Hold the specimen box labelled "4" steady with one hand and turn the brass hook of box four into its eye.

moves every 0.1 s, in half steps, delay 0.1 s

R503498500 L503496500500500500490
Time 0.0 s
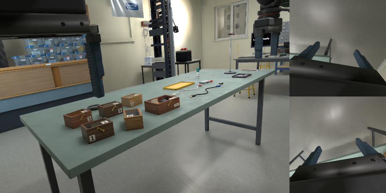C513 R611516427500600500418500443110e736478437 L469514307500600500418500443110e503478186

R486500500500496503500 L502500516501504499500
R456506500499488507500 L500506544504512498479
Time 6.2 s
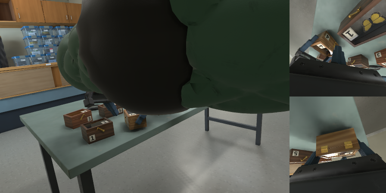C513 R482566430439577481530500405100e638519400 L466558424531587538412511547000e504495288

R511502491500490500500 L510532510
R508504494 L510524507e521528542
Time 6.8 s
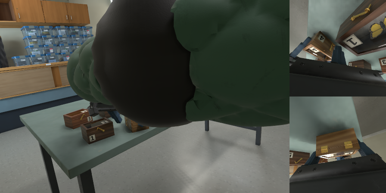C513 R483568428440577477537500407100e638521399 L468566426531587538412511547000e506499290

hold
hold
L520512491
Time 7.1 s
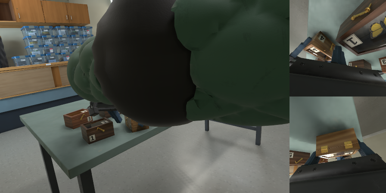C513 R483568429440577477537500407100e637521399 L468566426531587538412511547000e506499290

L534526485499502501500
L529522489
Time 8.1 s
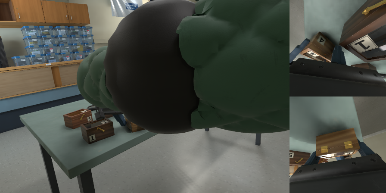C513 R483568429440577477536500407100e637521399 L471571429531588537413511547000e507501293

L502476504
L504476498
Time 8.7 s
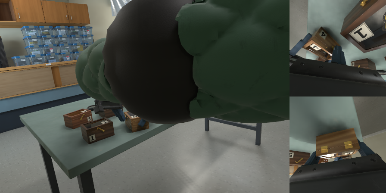C513 R483568429440577477536500407100e638521399 L471566429530588537413510547000e507499293

L511492483
L509496484
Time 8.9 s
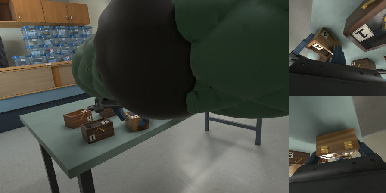C513 R483568428440577477537500407100e637521399 L472564428530588537412510547000e506497290

L508498488
L507498490
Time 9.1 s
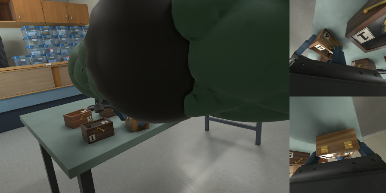C513 R483568428440577477537500407100e637521399 L472564426530588537412510547000e505497288

hold
L501498496
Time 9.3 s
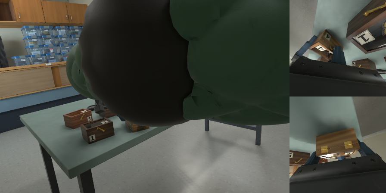C513 R483568428440577476537500407100e637521399 L473564426530588537412510547000e504497287

L497494497
L491484492
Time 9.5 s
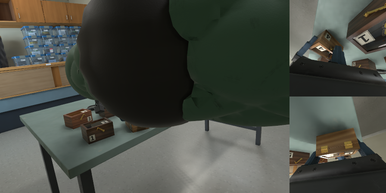C513 R483568428440577476537500407100e637521399 L472564426530588537412510547000e504497287

L487472488
L488468486
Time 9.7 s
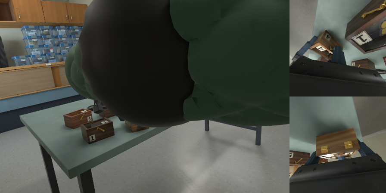C513 R483568428440577477537500407100e637521399 L471563425530588537412510547000e504497287

R506494497 L493472490
L497482494
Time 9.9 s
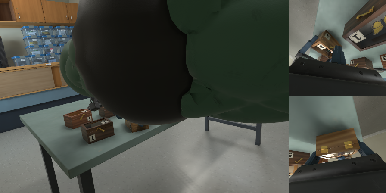C513 R483568429440577477537500407100e637521399 L470561424530588537412510547000e504496286

hold
hold
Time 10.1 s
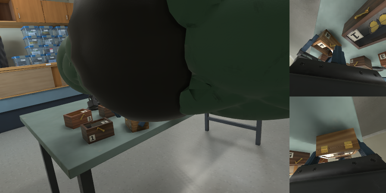C513 R483568428440577477537500407100e637521399 L469559423530588537413510547000e504495286

R506494500
hold
hold
R504494498
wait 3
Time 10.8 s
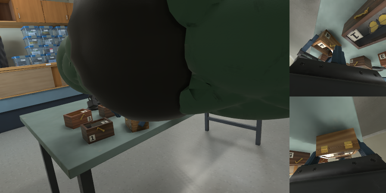C513 R483568429440577477537500407100e637521399 L469559423531588537413510547000e503495286

L504494498
L506490497
hold
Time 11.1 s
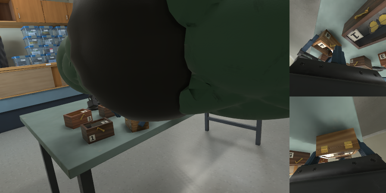C513 R483568429440577477537500407100e637521399 L469559423531588537413510547000e503495286

hold
hold
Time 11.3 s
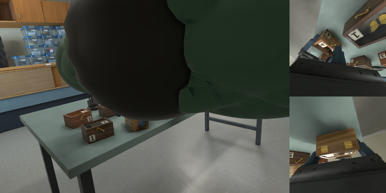C513 R483568429440577477537500407100e637521399 L469558423530588537413510547000e503495285

Re469498468 L500480494e511504527
L497462489e508494521
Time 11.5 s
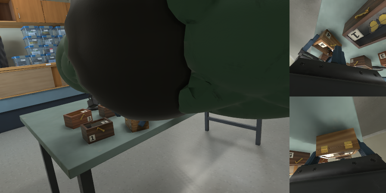C513 R483568429440577477537500407100e637521399 L469558423531588537413511547000e503495285

R506488497 L491442483e508488515
R504484498 L490434482e508488515
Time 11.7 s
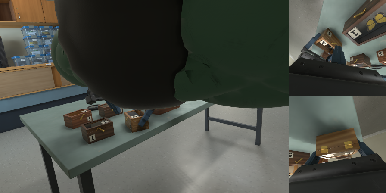C513 R483568428440577477537500407100e637521399 L468554421530588537413510547000e503493284

R501482501500504500500 L490430482e508486518
R500486503500508500500 L491436483500500500500e509486517
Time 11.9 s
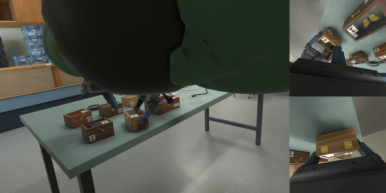C513 R483567429440577477536500407100e637520399 L467547420530588537412510547000e502490282

R499492507499512501500 L494450486
R496492510499516501500 L497464489
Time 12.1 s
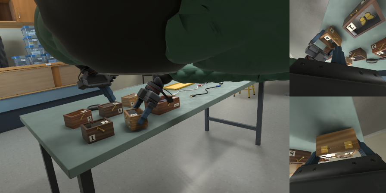C513 R483566429439577479533500406100e637520399 L465541418530588537412510547000e502487281

R495494511501520501500 L500478494
R495494509501520501500
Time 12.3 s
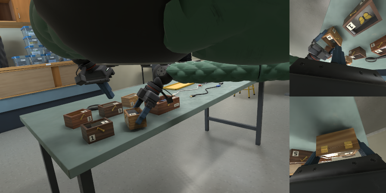C513 R482566430438576482527500404100e637520399 L465538417530588537412510547000e502485280

R497498509500516500500
R497500506500510500500
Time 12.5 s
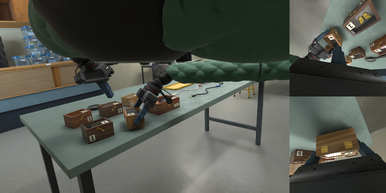C513 R481567432437576487520500402100e638519400 L465537417530588537412510547000e502485280

R501502501
R504502498
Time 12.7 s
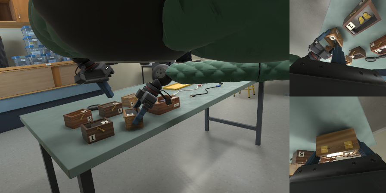C513 R480567432437577489517500402100e637519399 L465537417531588537412510547000e502485280

R506500500500502500500
hold
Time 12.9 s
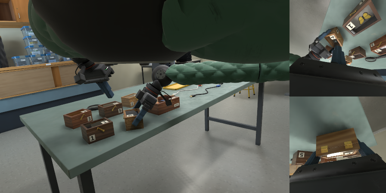C513 R480568432437577489517500401100e637520399 L465538417531588537412510547000e502485280

hold
R506494497
hold
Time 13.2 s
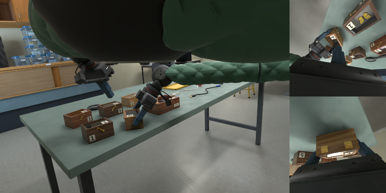C513 R480568432437577490516500401100e637520399 L465537417531588537412510547000e502485280

R504494498500500500510
hold
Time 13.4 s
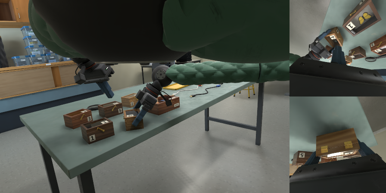C513 R480568432437577490516500401100e637520399 L465538417531588537412510547000e502485280

hold
hold
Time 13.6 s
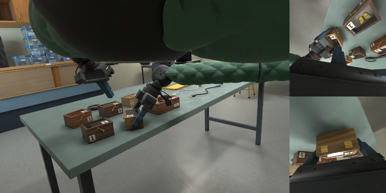C513 R480568432437577490516500401110e637520399 L465537417531588537412510547000e502485280

R506492497
R507486498
R511478500e480488484
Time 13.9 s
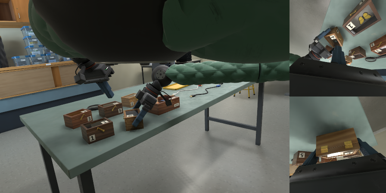C513 R480568432437577489516500401110e637520399 L465538417531588537412510547000e502485280

R520460502
R530438506
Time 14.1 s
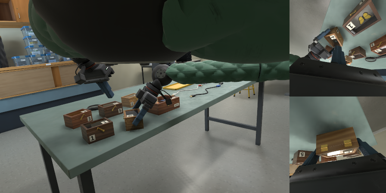C513 R480567432437577489516500401110e638519400 L465538417531588537412510547000e502485280

R536422506
R537416505
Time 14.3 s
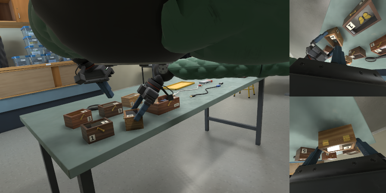C513 R483561433437577490516500401110e641516404 L465538417531588537412510547000e502485280

R530418503e507468510
R524430501
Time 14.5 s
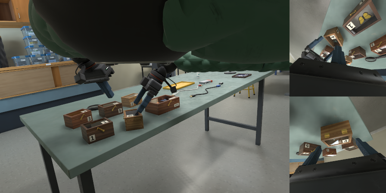C513 R487553434437577490516500401110e646513408 L465537417530588537412510547000e501485280

R517442502
R513462498
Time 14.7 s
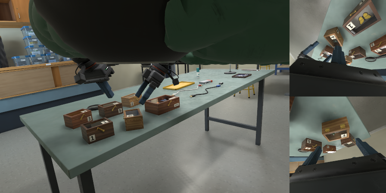C513 R489545434437577490516500401110e649509411 L465537417530588537412510547000e502485280

R510478501
hold
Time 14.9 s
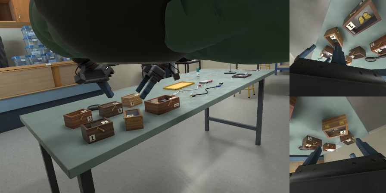C513 R490542434437577490516500401110e649507412 L465537417531588537412510547000e502485280

hold
hold
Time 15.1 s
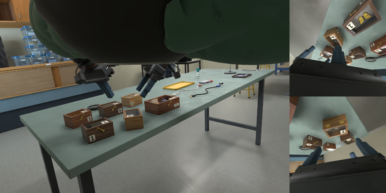C513 R490541434437577490516500401110e650507412 L465538417531588537413510547000e502485280

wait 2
R504494498
R506492497
